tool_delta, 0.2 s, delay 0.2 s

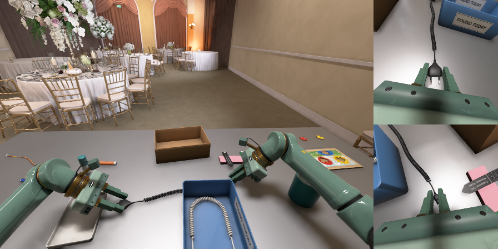R 176 459 425, -59 80 9, 13 -1 99, 13. L -207 454 320, 78 63 6, 7 0 -100, 35. Base. Camera 475, 0 48 88, 100 0 0

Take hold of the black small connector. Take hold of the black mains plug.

R548505462493503508488 L556486475510500492466 B500500500
